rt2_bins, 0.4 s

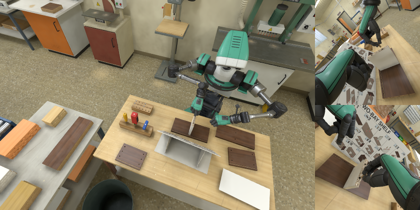R 536 -34 205, 2 0 -100, 98 22 2, 0, tips 15 40 124, 24 54 125, 7 55 125, -10 41 62, -21 40 56. L 555 102 207, 11 -29 -95, -37 88 -31, 0, tips 21 -44 80, 18 -48 125, 6 -44 74, -10 -41 66, -22 -39 60. Base. Camera 1291 56 1209, -52 -30 -80, -54 84 3

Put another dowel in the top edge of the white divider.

0 125 129 119 132 114 128 255 128 128 128 128 128 128 128 128 128 128 128 128 128 128 128 128 128 128 128 128 128 255 128 128 128 128 128 128 128 128 128 128 128 128 128 128 128 128 128 128
